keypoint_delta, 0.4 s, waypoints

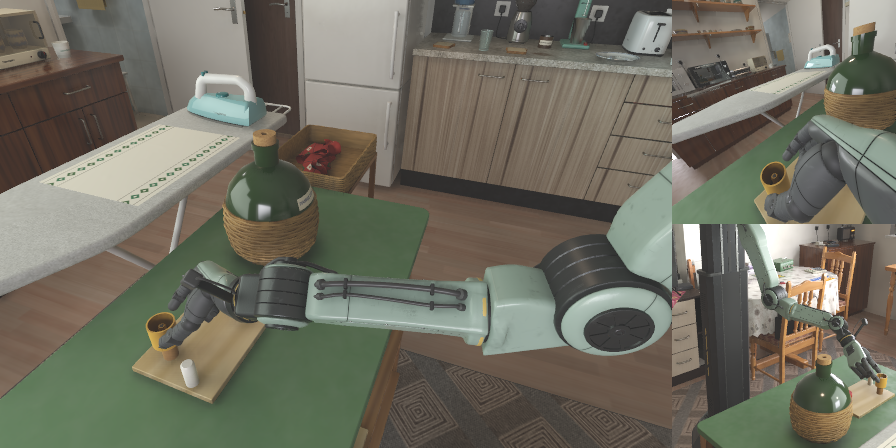R -257 492 447, -72 68 -13, -17 1 99, 37, tips 19 17 149, 19 94 150, 8 53 90, -14 48 79. Camera 588, 1 56 83, 100 -1 0

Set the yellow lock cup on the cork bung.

R486513497500500510503500492t500506500i500493500m500500500r500500499
